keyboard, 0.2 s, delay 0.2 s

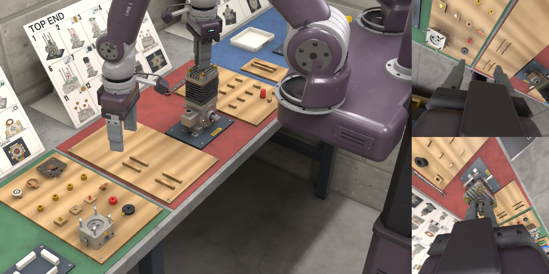R 4 703 1271, 0 100 0, 41 0 -91, 18. L -165 737 998, 0 100 0, 26 0 96, 68. Base. Camera 1771, 1 59 80, 100 -2 0

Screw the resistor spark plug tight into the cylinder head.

R> e1 x9
